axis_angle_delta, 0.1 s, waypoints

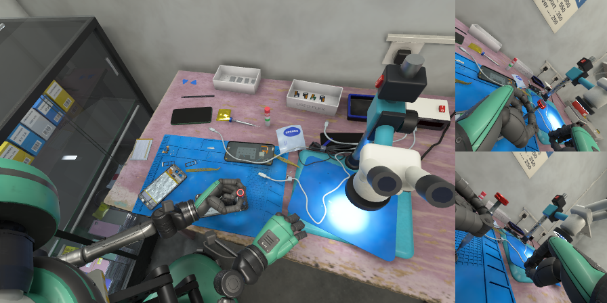R 494 46 50, 61 10 -79, 76 24 61, 0, tips 13 40 123, 21 48 125, 4 50 125, -12 51 122, -28 53 109. L 428 146 82, 75 -65 -13, -65 -76 0, 0, tips 19 -38 106, 19 -54 107, 7 -45 63, -10 -43 56, -22 -41 51. Camera 362 -77 694, 13 52 -84, 88 -45 -15

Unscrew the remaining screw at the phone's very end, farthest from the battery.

right position: 0.0 0.0 0.0; gripper: 0.0; thumb: 0.2 0.4 0.0; index: 0.0 0.2 0.0; middle: 0.0 0.0 0.0; ring: 0.0 0.0 0.0; little: 0.0 0.1 0.0
left position: 0.0 0.1 0.2; rotation: -0.44 0.64 -0.62 0.3; thumb: 0.1 -1.5 -0.8; index: 0.3 1.5 -1.1; middle: 0.0 0.1 0.1; ring: 0.0 0.0 0.0; little: 0.1 0.0 0.1
